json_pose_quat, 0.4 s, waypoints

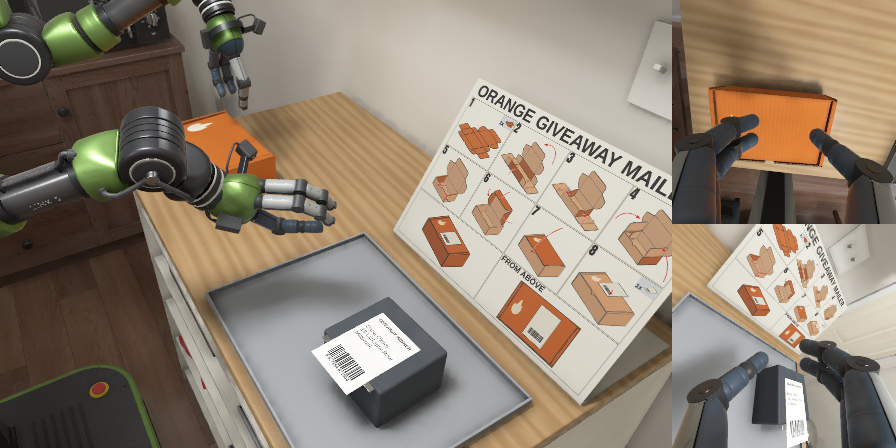R 522 -400 171, 84 -43 -34, 6 -54 84, 33, tips 0 -26 146, 12 25 146, -12 24 147. L 579 25 172, 5 0 -100, 4 -100 0, 55, tips 0 37 146, 12 -35 146, -12 -36 147. Base. Camera 235 -916 624, 41 67 -62, 85 -52 1
{"right": {"position": [0.522, -0.400, 0.171], "rotation": [0.407, 0.778, 0.250, 0.408], "gripper": 0.033, "thumb": [0.000, -0.026, 0.146], "index": [0.012, 0.025, 0.146], "middle": [-0.012, 0.024, 0.147]}, "left": {"position": [0.579, 0.025, 0.172], "rotation": [0.002, -1.000, -0.018, -0.025], "gripper": 0.055, "thumb": [0.000, 0.037, 0.146], "index": [0.012, -0.035, 0.146], "middle": [-0.012, -0.036, 0.147]}, "base": [0.000, 0.000, 0.000]}

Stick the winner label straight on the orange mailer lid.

{"right": {"position": [0.497, -0.486, 0.164], "rotation": [0.419, 0.706, 0.412, 0.396], "gripper": 0.034, "thumb": [0.000, -0.027, 0.146], "index": [0.012, 0.025, 0.147], "middle": [-0.012, 0.025, 0.147]}, "left": {"position": [0.579, 0.026, 0.172], "rotation": [0.001, -1.000, -0.018, -0.026], "gripper": 0.029, "thumb": [0.000, 0.019, 0.143], "index": [0.012, -0.020, 0.145], "middle": [-0.012, -0.020, 0.145]}}
